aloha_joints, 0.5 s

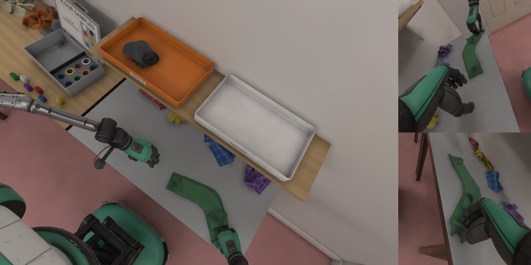R joints 47 96 -72 110 125 -30 -65, 391 -369 16, 3 2 -100, 65 76 4, 12, tips 15 32 124, 21 59 125, 4 58 126, -12 59 122, -28 61 109. L joints -54 133 52 119 107 -30 -12, 433 56 142, -1 0 -100, -34 94 0, 49, tips 15 -15 124, 21 -79 126, 4 -79 126, -13 -80 122, -27 -82 109. Torso joints 224. Base. Camera 322 -179 978, 38 15 -91, 58 -81 11
[-0.949, 2.325, 0.909, 2.069, 1.867, -0.525, -0.208, 0.51, 0.015, -0.015, 0.124, 0.021, -0.079, 0.126, 0.004, -0.079, 0.126, -0.013, -0.080, 0.122, -0.027, -0.082, 0.109, 0.827, 1.672, -1.261, 1.915, 2.180, -0.516, -1.141, 0.12, 0.015, 0.032, 0.124, 0.021, 0.059, 0.125, 0.004, 0.058, 0.126, -0.012, 0.059, 0.122, -0.028, 0.061, 0.109, 0.224, 0.000, 0.000, 0.000]

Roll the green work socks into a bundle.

[-0.949, 2.327, 0.910, 2.067, 1.868, -0.525, -0.208, 0.52, 0.015, -0.014, 0.124, 0.021, -0.079, 0.126, 0.004, -0.079, 0.126, -0.013, -0.080, 0.122, -0.027, -0.082, 0.109, 0.825, 1.667, -1.268, 1.909, 2.189, -0.512, -1.153, 0.00, 0.015, 0.039, 0.124, 0.021, 0.049, 0.125, 0.004, 0.047, 0.126, -0.012, 0.050, 0.122, -0.027, 0.052, 0.109, 0.224, 0.000, 0.000, 0.000]
